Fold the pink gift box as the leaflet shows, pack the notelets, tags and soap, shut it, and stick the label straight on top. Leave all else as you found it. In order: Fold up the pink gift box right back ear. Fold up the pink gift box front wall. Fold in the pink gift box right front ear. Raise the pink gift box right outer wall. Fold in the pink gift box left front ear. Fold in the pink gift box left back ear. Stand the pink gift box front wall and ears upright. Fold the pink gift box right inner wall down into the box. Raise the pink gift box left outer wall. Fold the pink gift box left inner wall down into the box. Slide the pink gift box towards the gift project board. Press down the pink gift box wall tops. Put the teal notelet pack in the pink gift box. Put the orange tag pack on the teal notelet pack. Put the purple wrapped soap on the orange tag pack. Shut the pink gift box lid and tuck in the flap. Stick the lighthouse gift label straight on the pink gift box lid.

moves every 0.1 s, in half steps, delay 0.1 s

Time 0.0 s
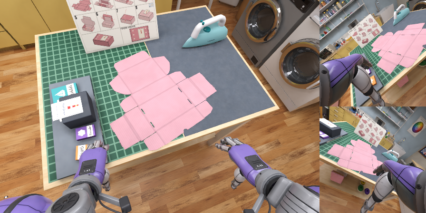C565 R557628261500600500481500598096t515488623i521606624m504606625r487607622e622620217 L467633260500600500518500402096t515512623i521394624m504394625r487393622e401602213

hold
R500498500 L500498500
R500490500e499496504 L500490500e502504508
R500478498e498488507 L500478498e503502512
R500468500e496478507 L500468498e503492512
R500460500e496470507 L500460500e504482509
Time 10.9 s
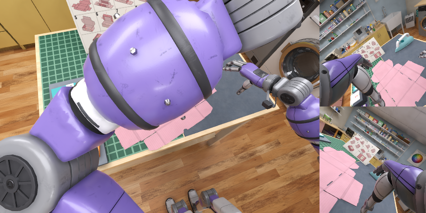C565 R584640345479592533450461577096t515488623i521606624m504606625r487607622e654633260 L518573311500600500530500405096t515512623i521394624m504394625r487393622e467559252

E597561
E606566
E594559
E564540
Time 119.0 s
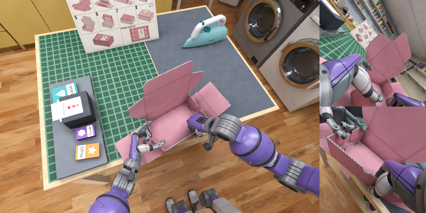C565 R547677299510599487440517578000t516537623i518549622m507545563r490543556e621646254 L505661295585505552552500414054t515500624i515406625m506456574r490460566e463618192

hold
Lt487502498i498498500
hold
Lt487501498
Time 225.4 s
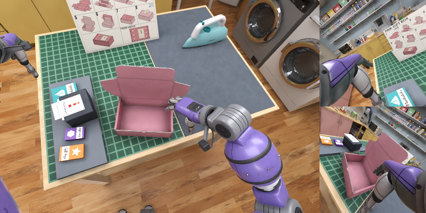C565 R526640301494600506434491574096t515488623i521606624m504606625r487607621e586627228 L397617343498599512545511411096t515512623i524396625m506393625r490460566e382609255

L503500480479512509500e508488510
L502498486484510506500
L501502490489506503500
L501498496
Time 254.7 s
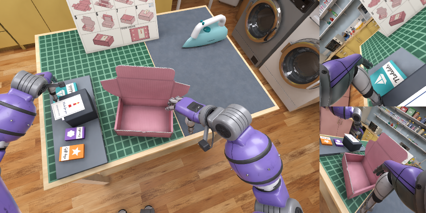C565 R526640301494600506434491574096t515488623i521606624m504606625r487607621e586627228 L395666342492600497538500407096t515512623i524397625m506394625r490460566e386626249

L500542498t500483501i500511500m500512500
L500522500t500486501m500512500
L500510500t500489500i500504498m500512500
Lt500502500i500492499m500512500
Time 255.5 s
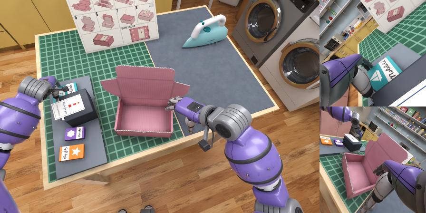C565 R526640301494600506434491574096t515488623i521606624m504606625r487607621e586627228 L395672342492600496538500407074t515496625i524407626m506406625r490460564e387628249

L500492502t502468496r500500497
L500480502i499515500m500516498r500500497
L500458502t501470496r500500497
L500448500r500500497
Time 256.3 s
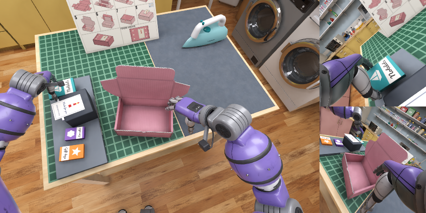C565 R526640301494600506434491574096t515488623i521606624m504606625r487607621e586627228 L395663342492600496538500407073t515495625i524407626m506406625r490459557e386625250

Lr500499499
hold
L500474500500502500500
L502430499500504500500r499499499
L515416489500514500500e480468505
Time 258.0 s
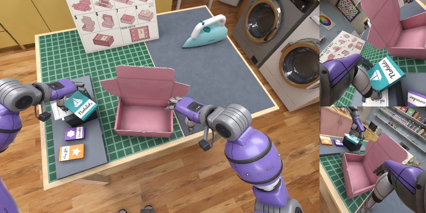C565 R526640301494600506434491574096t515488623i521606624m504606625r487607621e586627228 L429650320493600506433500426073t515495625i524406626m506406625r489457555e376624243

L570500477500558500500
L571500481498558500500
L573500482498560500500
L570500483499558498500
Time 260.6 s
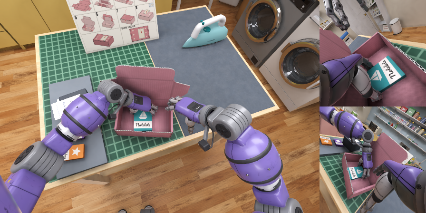C565 R526640301494600506434491574096t515488623i521606624m504606625r487607621e586627228 L491676322500600509400500497079t515498624i524404626m506404625r489457555e423628262

Lt500501500i500498500m500497500
Lt500511500i500493500m500492500r500501504
Lt500514499i500492499m500490500r500501505
Li500493499m500493500r501501505
Lr501501506
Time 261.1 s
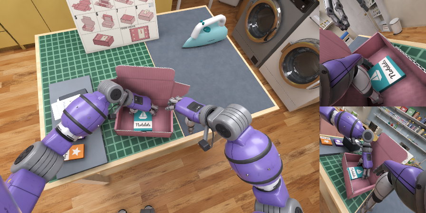C565 R526640301494600506434491574096t515488623i521606624m504606625r487607621e586627228 L491676322500600509400500497096t515510624i524396625m506395625r489458559e423628262

hold
Lr500501504
hold
hold
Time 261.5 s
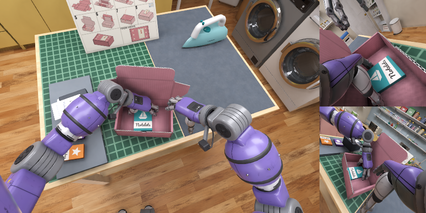C565 R526640301494600506434491574096t515488623i521606624m504606625r487607621e586627228 L491676322500600509400500497096t515512623i524396625m506394625r490460566e423628262

Lr500500501
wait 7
L500498500
L500494500
L500466502
L500420502
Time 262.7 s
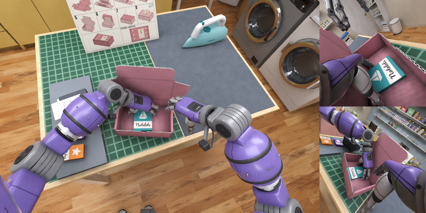C565 R526640301494600506434491574096t515488623i521606624m504606625r487607621e586627228 L491673322499600509400500497096t515512623i524396625m506394625r490460566e422627262

L491396496e471460517
L471412484
L442440470
L412466457
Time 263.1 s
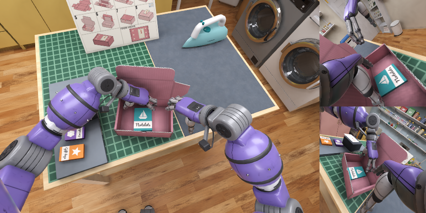C565 R526640301494600506434491574096t515488623i521606624m504606625r487607621e586627228 L485655319499600510400500496096t515512623i524396625m506394625r490460566e413621264

L394486448
L386492446
L391496443500500500500
L392506439502498500500
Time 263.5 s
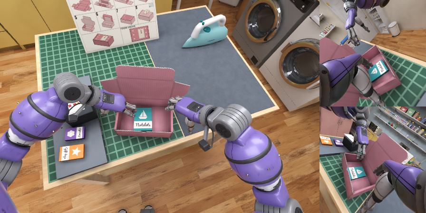C565 R526640301493600506434491574096t515488623i521606624m504606625r487607621e586627228 L463652308499599510400500496096t515512623i524396625m506394625r490460566e392625254

L397518434504494501500
L403528429508492500500
L404534426512490501500
L406538424512490501500e407486381
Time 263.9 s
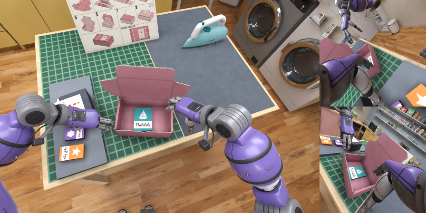C565 R526640301493600506434491574096t515488623i521606624m504606625r487607621e586627228 L445656296499599516400500492096t515512623i524396625m506394625r490460566e377628240

L408538425512490503500
L407538427512490503500
L430528445510492501500
L466514473
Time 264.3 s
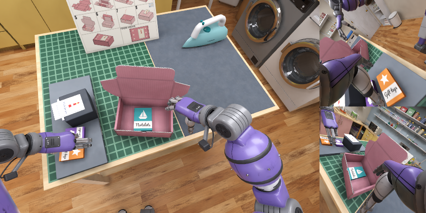C565 R526640301493600506434491574096t515488623i521606624m504606625r487607621e586627228 L426663281496597525401499484096t515512623i524396625m506394625r490460566e359622214

hold
hold
hold
hold
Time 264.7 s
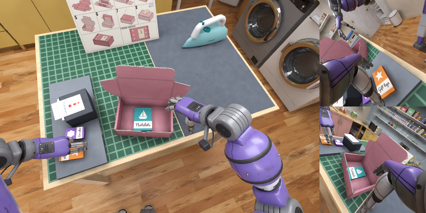C565 R526640301494600506434491574096t515488623i521606624m504606625r487607621e586627228 L423664279496597526401500483096t515512623i524396625m506394625r490460566e355618208

hold
hold
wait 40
L500504500t500498501i500501500
L502524499t500489502i500506501m500506500
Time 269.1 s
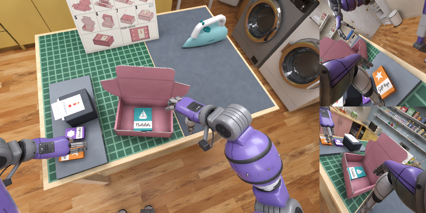C565 R526640301494600506434491574096t515488623i521606624m504606625r487607621e586627228 L423665279496597526401500483096t515512623i524397625m506394625r490460566e356619208

L505542497500502500500t500484501i500511500m500512500
L503538497t500488501m500512500
L502524499t500492500i500504498m500512500
L500516500t502496501i500493500m500506500
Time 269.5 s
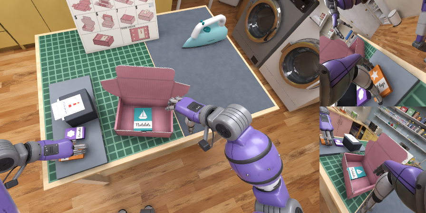C565 R526640301494600506434491574096t515488623i521606624m504606625r487607621e586627228 L424670279496596526401500484084t513505625i524405625m506406625r490460566e357621208

L500512500t503494502i500501501m500502500r500500499
Lt504492503i500503500r500500498
L500502500t502488502i500508500m500505500r500500497
L500494500t501487502m500506500r500500497
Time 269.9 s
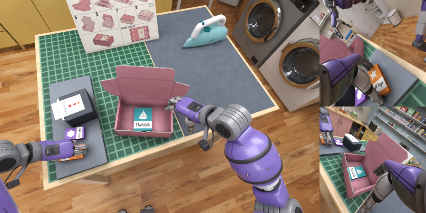C565 R526640301494600506434491574096t515488623i521606624m504606625r487607621e586627228 L424672279496597526401500484087t514507625i524405626m506405625r490460564e357621207

L500482500t501486502m500507500r500500497
L500460500t500486502i500505501m500508500r500499498
L500450500t500485502i499506501m500509500r500499498
L500462500t500484502i499507501
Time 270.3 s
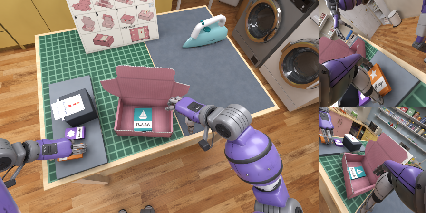C565 R526640301494600506434491574096t515488623i521606624m504606625r487607621e586627228 L424665279496597526401500484085t515505625i524405626m506405625r490459561e356619208

Lt500483502i499508501m500510500r500500499
Lt499481502m500511500r500500499
hold
L507498504t500479502i500509501m500512500r500499499
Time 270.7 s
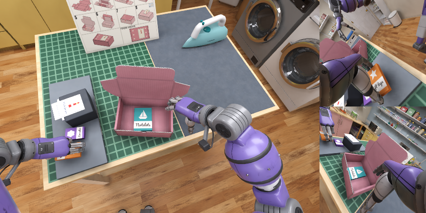C565 R526640301494600506434491574096t515488623i521606624m504606625r487607621e586627228 L424663279496597526401500484085t514505625i523405626m506405625r490459560e355618208

L537490524500506500500
L572480550500514500500t500477502i500511501m500513499r500499498
L593470565500518500500t500475502m500514499
L598464567500518500500
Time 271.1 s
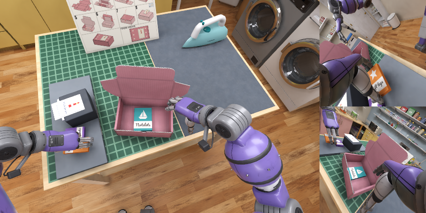C565 R526640301494600506434491574096t515488623i521606624m504606625r487607621e586627228 L436659287498597526400500492084t514505625i524406626m506405625r490457558e364626223

L601462565500518500500t501473502i499512501m500515499
L601464565500516500500t501472502i499513501r500500499
L604478560502512500500t501471501m499516498
L608492555502506500500t501470501i499514500
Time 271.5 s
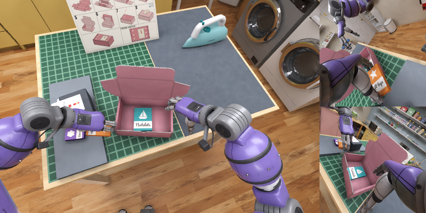C565 R526640301494600506434491574096t515488623i521606624m504606625r487607621e586627228 L458653301501597525400500504084t514504625i524406626m507405625r490457557e383629245

L613502552
L613506550
L612512547
L604522543
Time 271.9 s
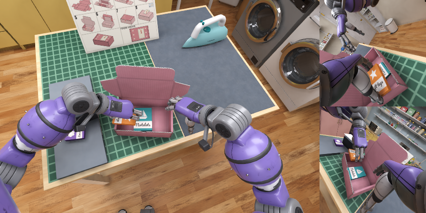C565 R526640301494600506434491574096t515488623i521606624m504606625r487607621e586627228 L481654312501597525400499505083t514504625i524406625m506406625r490457557e404628258

L571554529
L537584516
L509582504
L500556502
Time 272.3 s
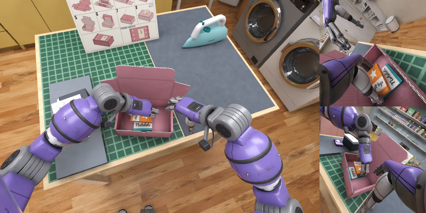C565 R526640301494600506434491574096t515488623i521606624m504606625r487607621e586627228 L492667316501597525400500505083t514504625i524406625m506406625r490457557e414631258

L498534500
L500520500
hold
L498504500
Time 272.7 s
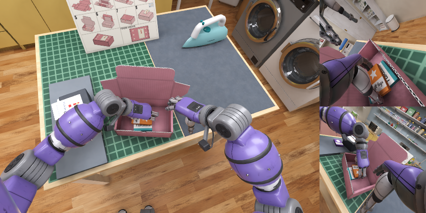C565 R526640301494600506434491574096t515488623i521606624m504606625r487607621e586627228 L492672316501597526400500504083t514504625i524406625m506406625r490457557e415633257

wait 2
Lt500478502i499510501m500512500r500500499
Lt500493501i500503500m500504500
Lt500501500i500499500m500499500r500500501
Lt500501500i500499500m500499500r500500501
Lt500501500i500498500m500499500
Lt500501500i500498500m500498500
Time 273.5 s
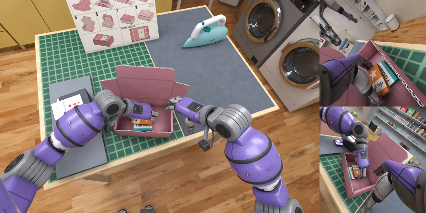C565 R526640301494600506434491574096t515488623i521606624m504606625r487607621e586627228 L491672316501597526400500504089t513508624i524404625m506404625r490457557e414633257

Lt501503499i500494500m500493500r500501501
Lt502504499i500492499m500490500r500502505
Lm500493500r500502506
Lr500501506
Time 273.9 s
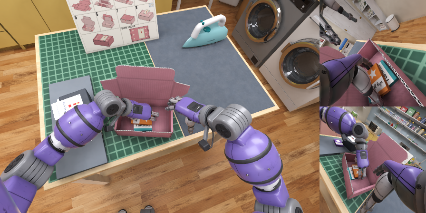C565 R526640301494600506434491574096t515488623i521606624m504606625r487607621e586627228 L491672316501597526400500504096t514511623i524397625m506395625r490459560e414633257

Lt501500500i500499500r500500504
Lt500499500r500500503
hold
hold
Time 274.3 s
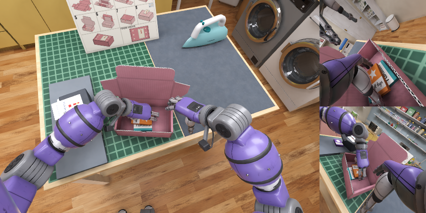C565 R526640301494600506434491574096t515488623i521606624m504606625r487607621e586627228 L491672316501597526400500504096t515511623i524395624m506394625r490460566e414633257

hold
L500496500
L500484500
L500444500
L494408500e483460525
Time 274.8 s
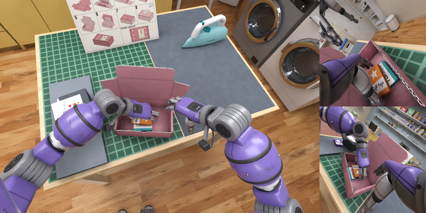C565 R526640301494600506434491574096t515488623i521606624m504606625r487607621e586627228 L491670316501597526400500504096t515511623i524395624m506394625r490460566e414633257

L466410495
L430438490
L403466485
L389478484
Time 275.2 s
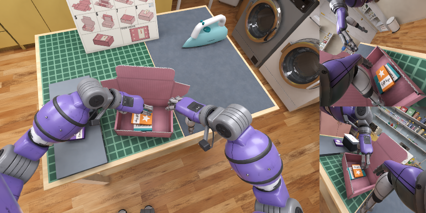C565 R526640301494600506434491574096t515488623i521606624m504606625r487607621e586627228 L479653314501596527400500504096t515511623i524395624m506394625r490460566e402626258

L383484482
L381486482
L383492474498494500500
L383498464498486500500
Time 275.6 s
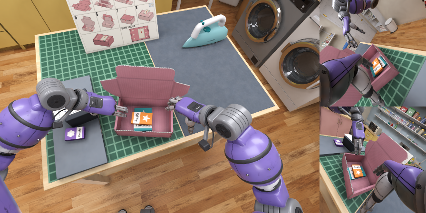C565 R526640301493600506434491574096t515488623i521606624m504606625r487607621e586627228 L454650309501596527400500503096t515511623i524395624m506394625r490460566e384626248

L387500458498482501500
L389502459500482502500
L396508461500482500500
L406522465498484500500
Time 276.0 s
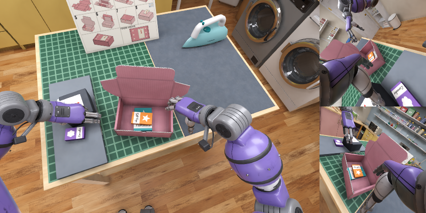C565 R526640301493600506434491574096t515488623i521606624m504606625r487607621e586627228 L431650301497596527401500490096t515511623i524395624m506394625r490460566e367624231

L440558476498490500500
L472586489
L495568497
L500526502
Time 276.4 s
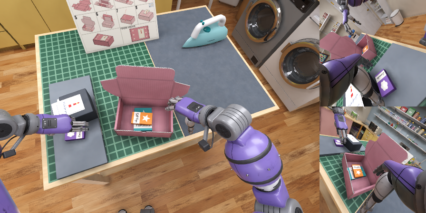C565 R526640301494600506434491574096t515488623i521606624m504606625r487607621e586627228 L423663297497597526401500485096t515511623i524395624m506394625r490460566e364626222

hold
L500500500
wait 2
L502498500
hold
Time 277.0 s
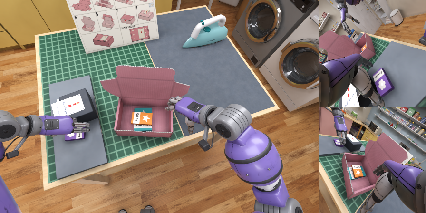C565 R526640301494600506434491574096t515488623i521606624m504606625r487607621e586627228 L423664298496597526401500485096t515511623i524395624m506394625r490460566e364626222

hold
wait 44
L502526500t500497501i500503501m500502500
L504548501t500489501i500509501m500507500
L502548500t500484501i500514501m500513500
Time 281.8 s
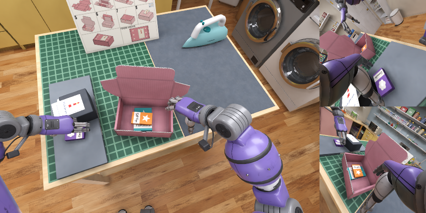C565 R526640301494600506434491574096t515488623i521606624m504606625r487607621e586627228 L423665298496597526401500485096t515511623i524395625m506395625r490460566e364627222

L500526500t500486500i500512500m500513500
L500510500t500488500i500510499m500513500
Lt500503500i500505500m500512500
Lt501492500i500502500m500502500
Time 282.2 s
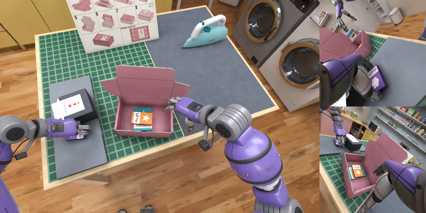C565 R526640301494600506434491574096t515488623i521606624m504606625r487607621e586627228 L423672298496597526401500485072t515496624i524410625m506409625r490460566e366629221

L500502498t501478499i500506501m500504500r500500498
Lt502465496i499510500m500508499r500500497
Lt502465495i499514500m500514498
Li499516500m500515498r500500497
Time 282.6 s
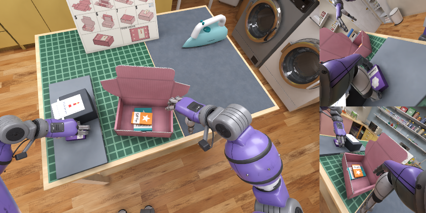C565 R526640301494600506434491574096t515488623i521606624m504606625r487607621e586627228 L423672298497597526401500485070t515494624i523410625m506409625r490460564e365629221

L500500500t502468496r500500497
L500492500
L500480500r500500497
L501460502
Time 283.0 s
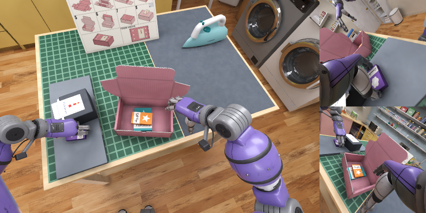C565 R526640301494600506434491574096t515488623i521606624m504606625r487607621e586627228 L423671298496597526401500485069t515493624i524409625m506409625r490460561e365629221

L500450502
L500462500r500499498
hold
L500498500
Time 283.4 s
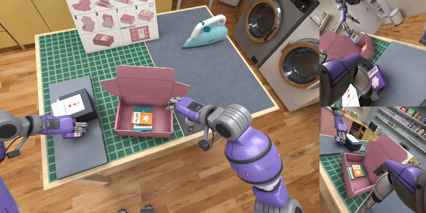C565 R526640301494600506434491574096t515488623i521606624m504606625r487607621e586627228 L423663298496597526401500485069t515493624i524409625m506409625r490459558e364627222

Lr500499499
R501500502500502502500t500503501i500494501m500497500r500497500 L500492500
R513502512497512514500t500508501i500489501m500492500r500491500 L504452501e494478515
R527506523493524529500t500511501i500486501m500488500r500488500 L513416505500502500500
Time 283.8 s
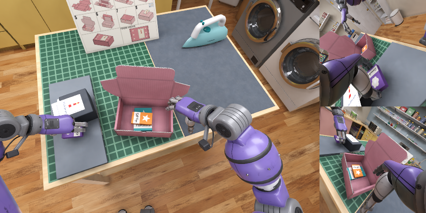C565 R526640302492600506435490575096t515489623i521602625m504605625r487605622e586627228 L423661298496597525401500485069t515493624i524409625m506409625r490458557e364626223

R534508529491530537500t500512501i500488500m500488500r500488500 L548430521500508502500
R535508532491532537500t500512500i500489500m500488500r500488500 L588466535500516500500
R535508534491532537500t500512500i500496500m500489500r500489500 L611490543500518500500
R533508531491532537500t500504500i500496500m500495500r500495500 L617498545500518500500
